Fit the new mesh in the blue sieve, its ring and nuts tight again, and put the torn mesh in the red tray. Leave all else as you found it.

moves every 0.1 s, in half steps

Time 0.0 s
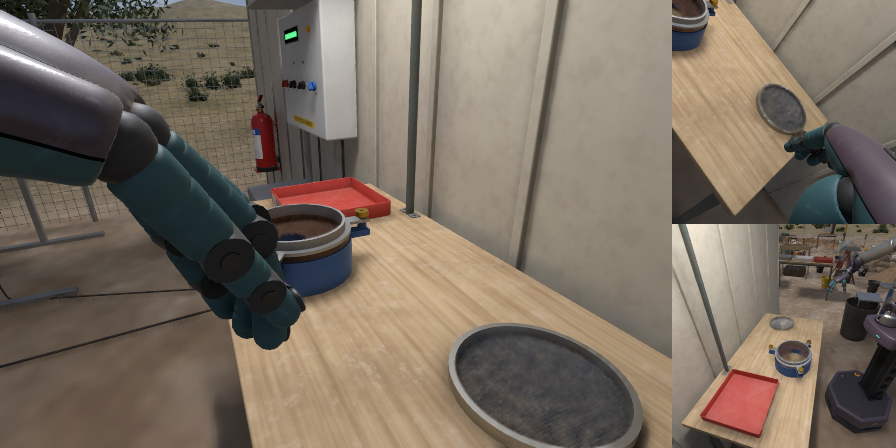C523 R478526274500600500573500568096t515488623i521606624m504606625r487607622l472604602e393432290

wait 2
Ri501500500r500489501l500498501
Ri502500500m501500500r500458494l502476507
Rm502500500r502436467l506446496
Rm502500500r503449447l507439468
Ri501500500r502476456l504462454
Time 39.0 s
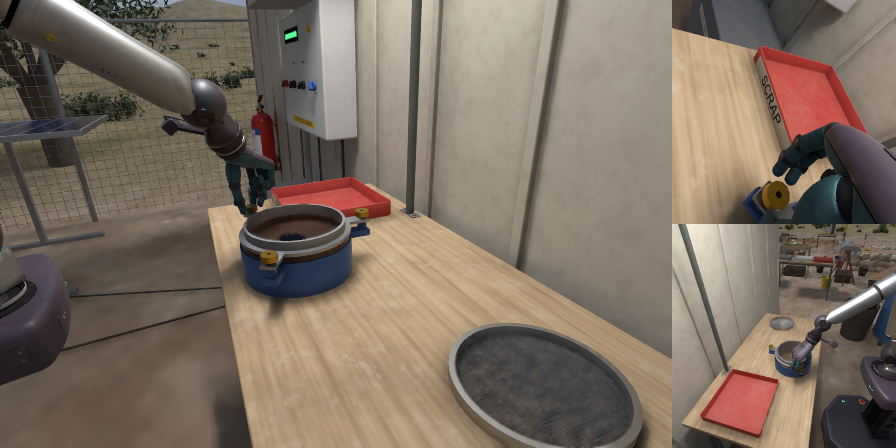C523 R453566434499600499542501591035t515522624i524572625m506571625r490540566l478539559e389465360

R498498500500574498500
R498496500502566498500
R498496500502560498500
R500496498502558500500
R500498498500560500500
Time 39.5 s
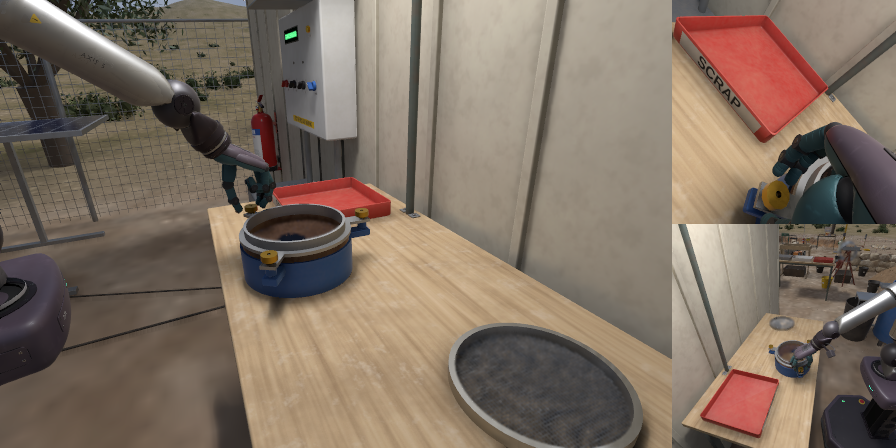C523 R453566434500600500579500561035t515522624i524572625m506571625r490540566l478539559e379464367

R500498498500566500500
R500498500500570498500e488502531
R502496500500572498500
R502496500500588498500
R502498498500608498500
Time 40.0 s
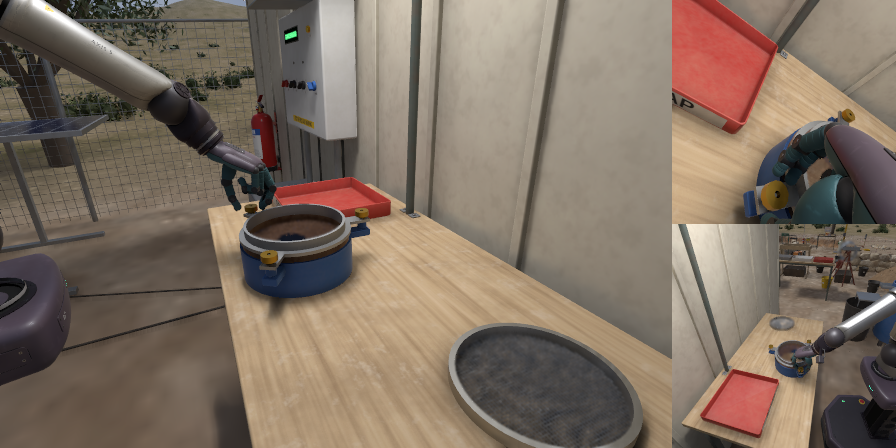C523 R453566434499600500599501516035t515522624i524572625m506571625r490540566l478539559e377464373

R502498498500628498500
R500500500500636498500
R498502500500638500500
R496504500500638500500
R496504498500638502500
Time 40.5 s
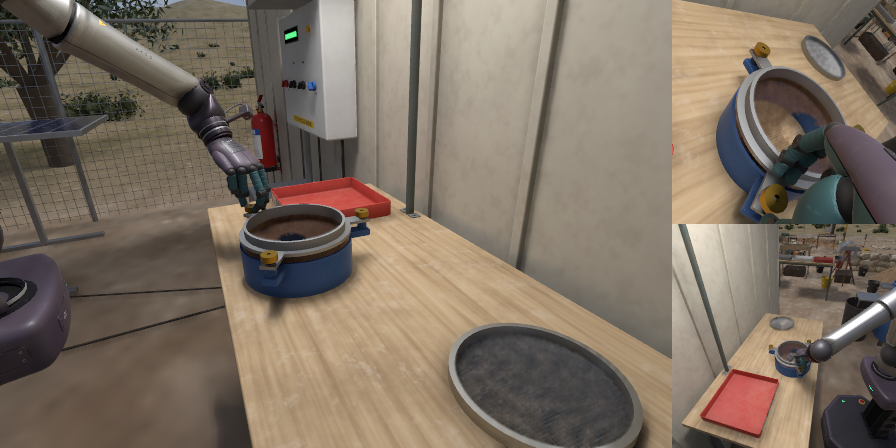C523 R454566434501600501571500429035t515522624i524572625m506571625r490540566l478539559e385469391

R496504498500638502500
R496504498500630502500
R496504500500620502500
R498502500500586502500
R498502500502548502500
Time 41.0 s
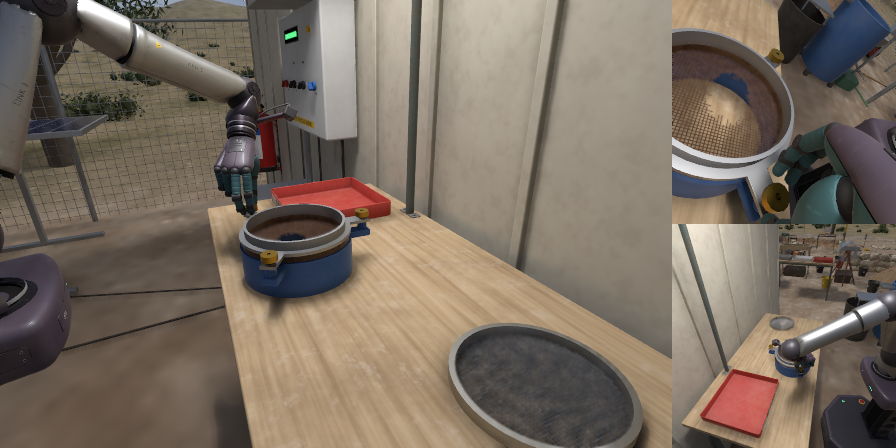C523 R453567434501600499490499401035t515522624i524572625m506571625r490540566l478539559e395479406

R498500498502518502500
hold
hold
R500500498
hold
Rt500503500i500496500m500496500
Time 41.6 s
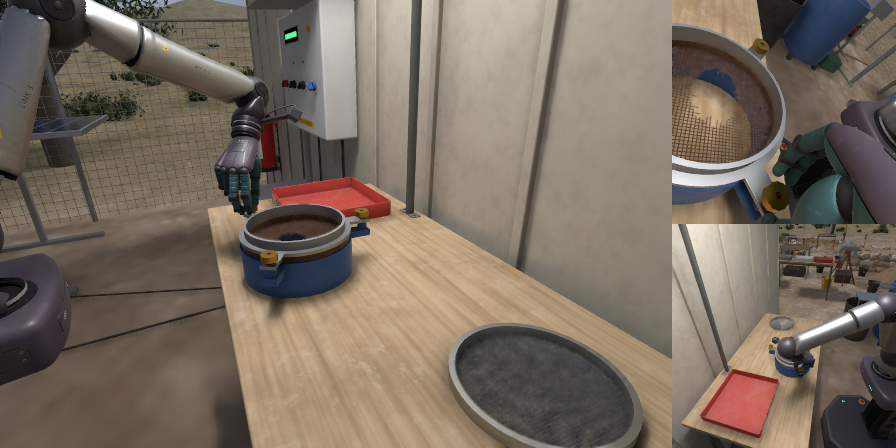C523 R453567434500600500482500402034t515522624i524572625m506571625r490540566l478539559e396480407

Rt500505500i500495500m500495500
Ri500495500m500495500
Rt500504500i500494500m500495500
Rt500504500i500495500m500495500
Rt500499500i500494500m500495500
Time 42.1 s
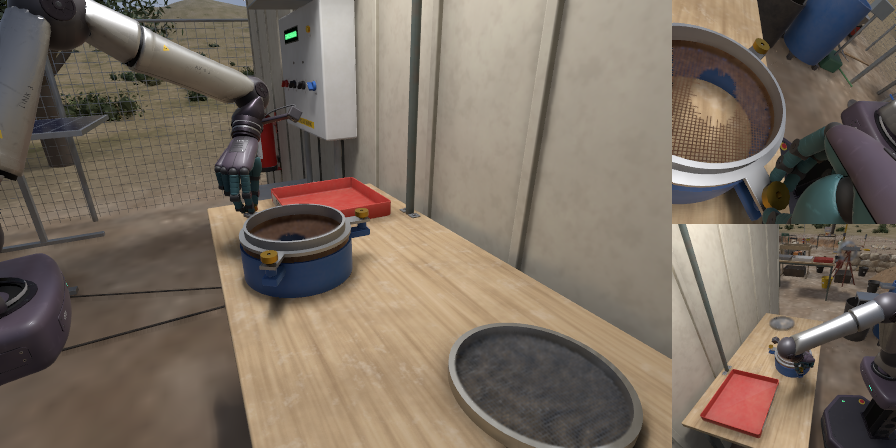C523 R453567434500600500482500402021t515527625i524564626m506563626r490540566l478539559e396480407

Ri500499500m500495500
Rt500504499i500497499m500498499
Rt501513497i499494498m500495497r500501499l501500499
Rt502520495i498490497m500492496r500500497l501500497
R500498498500498500500
R500498498500472500500i498490497m499491497r500500497
R500498496500438500500r500500497l501500498
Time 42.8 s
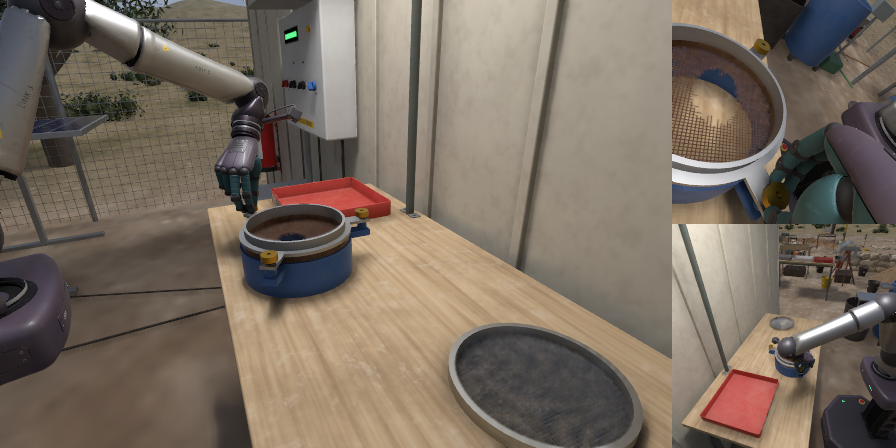C523 R453567434500600500483500401018t515529624i523563626m506562625r490540563l479539557e396480406

R500498496500402500500l501501498
R500498496500378500500t501519494i499489496m500492496r500500497l500500498
R500498498500366500500r500500497l500500498
R500498498500362500500t501520494i499489496m500492496l500500498
R500498500500362500500t502521493i498489496r500501498l500501498
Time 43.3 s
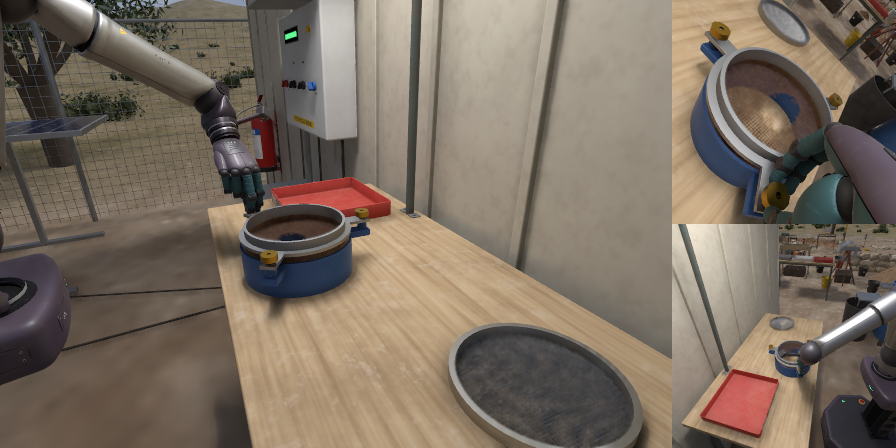C523 R453567434500600500562500422018t515529624i524562625m506561625r491540558l479540553e386471394

R500498500500362500500
R498498500500362498500l500501499
R498500498502364498500r499501499l500501499
R496498498502382498500
R498500498502406500500
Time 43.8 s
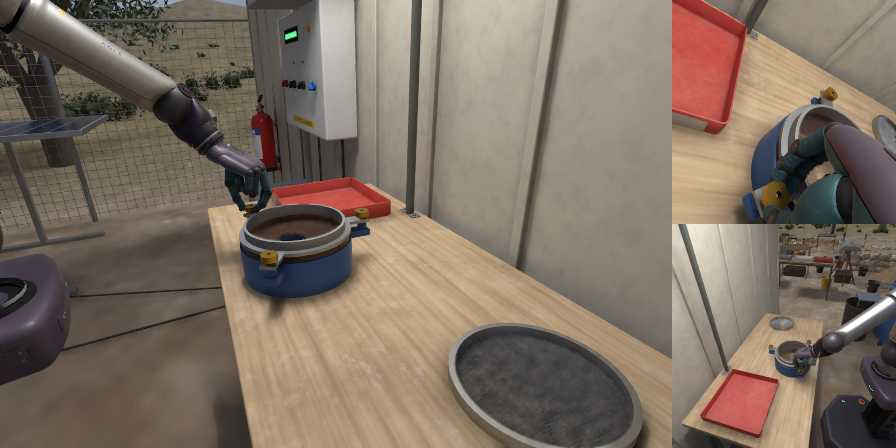C523 R453567434500600500600500507017t516530624i523563625m506561625r490541557l478541552e378464375

R498500500500426500500t500520494i499487496r500502499
R498500500500434500500
R498500498500438500500
R498500498502442500500
R498500498502444502500
